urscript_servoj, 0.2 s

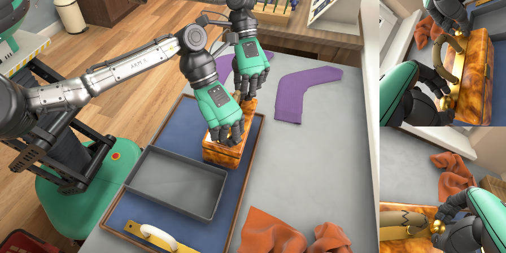R joints 69 2 -65 59 17 -90 84, 636 -16 849, 1 1 -100, 81 -58 0, 21, tips 15 29 124, 24 65 126, 6 64 125, -10 40 66, -21 39 60. L joints 65 23 -45 56 74 -67 -45, 651 137 849, 1 0 -100, -51 86 0, 23, tips 15 -26 124, 23 -64 125, 6 -64 125, -10 -40 66, -21 -39 59. Torso joints 245. Camera 662 -340 1270, -20 60 -78, 96 29 -3
servoj([1.2067, 0.0308, -1.1291, 1.0340, 0.2949, -1.5739, 1.4664]) # right
rq_move(199) # right
set_thumb([0.015, 0.029, 0.124]) # right
set_index([0.024, 0.065, 0.126]) # right
set_middle([0.006, 0.064, 0.125]) # right
set_ring([-0.010, 0.040, 0.066]) # right
set_little([-0.021, 0.039, 0.060]) # right
servoj([1.1291, 0.4032, -0.7823, 0.9697, 1.2830, -1.1759, -0.7854]) # left
rq_move(194) # left
set_thumb([0.015, -0.026, 0.124]) # left
set_index([0.023, -0.064, 0.125]) # left
set_middle([0.006, -0.064, 0.125]) # left
set_ring([-0.010, -0.040, 0.066]) # left
set_little([-0.021, -0.039, 0.059]) # left
set_torso([0.245])

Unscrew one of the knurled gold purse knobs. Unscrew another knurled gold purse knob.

servoj([1.2106, 0.0481, -1.1458, 1.0519, 0.3158, -1.5548, 1.4477]) # right
rq_move(246) # right
set_thumb([0.017, 0.045, 0.119]) # right
set_index([0.023, 0.058, 0.123]) # right
set_middle([0.006, 0.058, 0.122]) # right
set_ring([-0.010, 0.040, 0.063]) # right
set_little([-0.021, 0.039, 0.057]) # right
servoj([1.1218, 0.4092, -0.7839, 0.9861, 1.2695, -1.1642, -0.7503]) # left
rq_move(246) # left
set_thumb([0.017, -0.046, 0.119]) # left
set_index([0.022, -0.057, 0.123]) # left
set_middle([0.006, -0.057, 0.122]) # left
set_ring([-0.010, -0.040, 0.063]) # left
set_little([-0.021, -0.039, 0.056]) # left
set_torso([0.246])
